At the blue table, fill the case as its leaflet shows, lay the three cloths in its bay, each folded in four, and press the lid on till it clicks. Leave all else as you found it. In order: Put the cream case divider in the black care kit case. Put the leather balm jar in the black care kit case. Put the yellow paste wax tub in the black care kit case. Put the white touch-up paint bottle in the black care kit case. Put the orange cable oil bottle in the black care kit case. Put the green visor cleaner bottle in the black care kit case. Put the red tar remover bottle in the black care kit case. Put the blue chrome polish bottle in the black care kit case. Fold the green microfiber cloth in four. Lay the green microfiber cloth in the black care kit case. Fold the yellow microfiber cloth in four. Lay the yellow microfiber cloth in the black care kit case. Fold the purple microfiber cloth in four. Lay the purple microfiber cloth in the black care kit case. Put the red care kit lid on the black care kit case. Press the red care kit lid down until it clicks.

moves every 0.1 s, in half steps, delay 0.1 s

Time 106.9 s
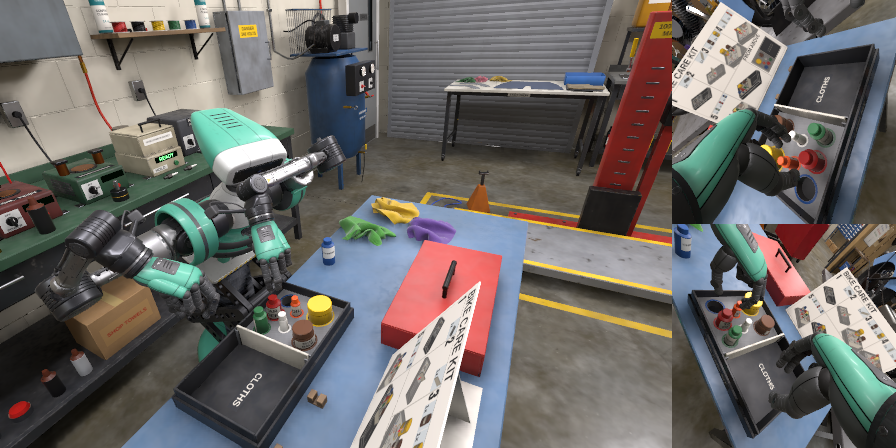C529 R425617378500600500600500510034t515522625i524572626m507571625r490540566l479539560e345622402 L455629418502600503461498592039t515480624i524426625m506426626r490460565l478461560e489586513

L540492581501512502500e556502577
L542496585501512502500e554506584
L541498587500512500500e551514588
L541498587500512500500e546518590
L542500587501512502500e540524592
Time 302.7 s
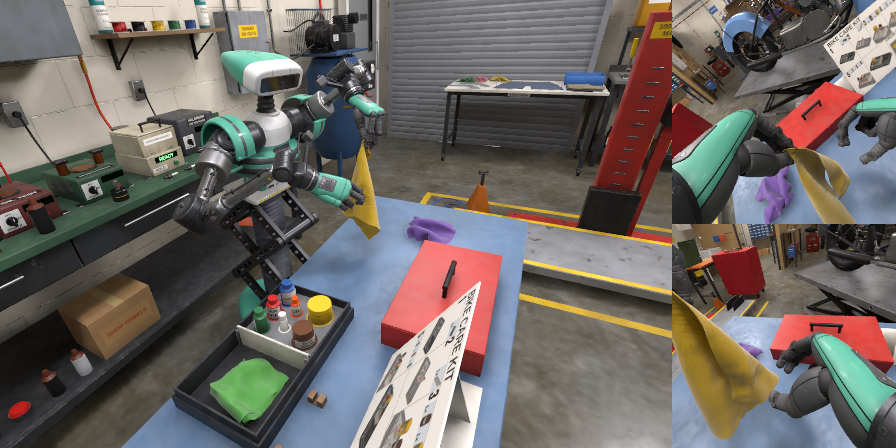C529 R504606475535571561587500451033t515523625i523571625m507570625r490540566l479540559e393613473 L519575496500598481427514567000t515458625i525450625m507449627r490457556l478459551e518543606

R496498495
R492496490
R487496483
R484500478502500499500
R482512481
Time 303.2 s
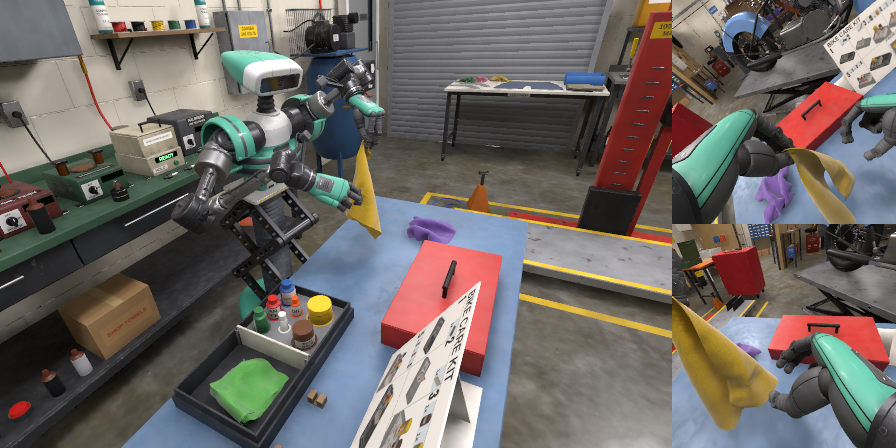C529 R503606472535571561587500451033t515523625i523571625m507570625r490540566l479540559e393613473 L519575496500598481427514567000t515458625i525450625m507449627r490457556l478459551e518543606

R483526489504500499500
R485538499505500496500
R486544503505500496500
R489546504506500498500e470510511
R489546504506500498500
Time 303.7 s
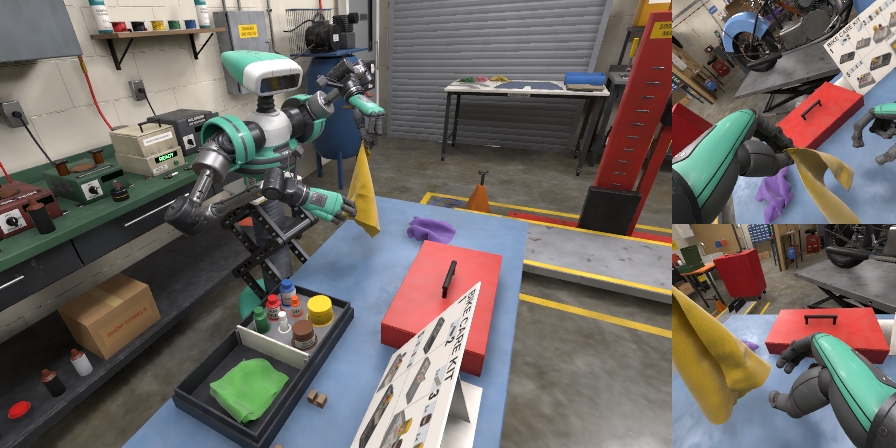C529 R499615470537568564587500451033t515523625i523571625m507570625r490540566l479540559e386615475 L519575496500598481427514567000t515458625i525450625m507449627r490457556l478459551e518543606

R491542503503500497500
R491534503503500497500
R493526505
R496518501502500499500
R498508501
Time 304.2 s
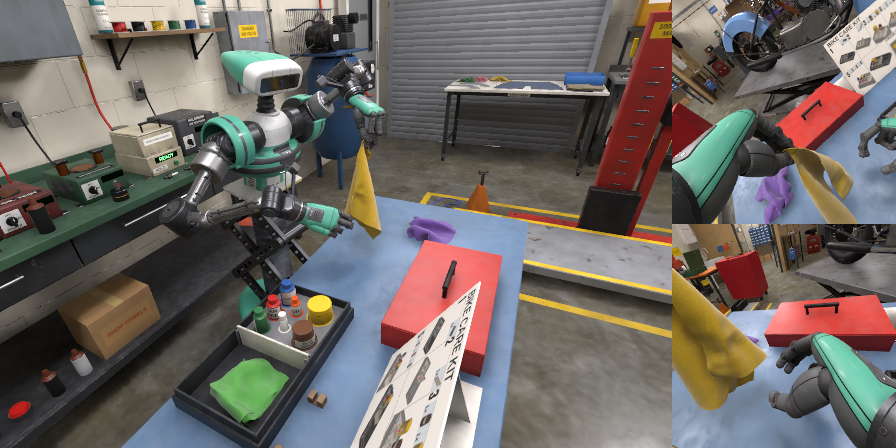C529 R496624471538565566587500451033t515523625i523571625m507570625r490540566l479540559e380618478 L519575496500598481427514567000t515458625i525450625m507449627r490457556l478459551e518543606

hold
hold
hold
hold
hold
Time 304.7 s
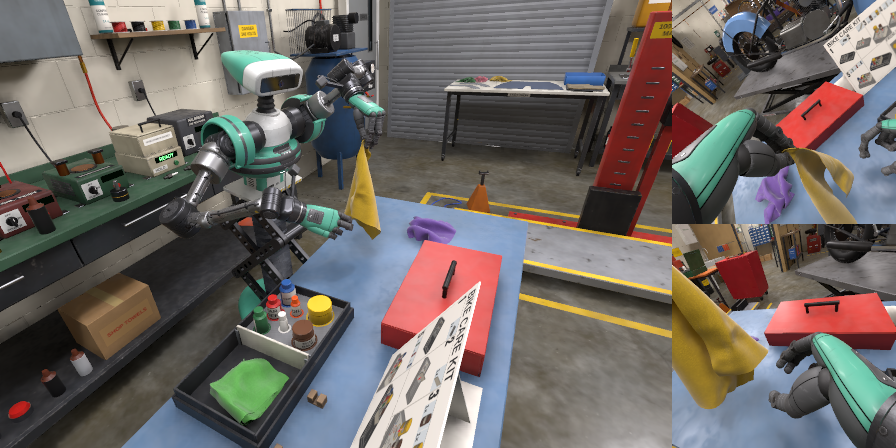C529 R496624471538564566587500451033t515523625i523571625m507570625r490540566l479540559e380618478 L519575496500598481427514567000t515458625i525450625m507449627r490457556l478459551e518543606

hold
hold
hold
hold
hold
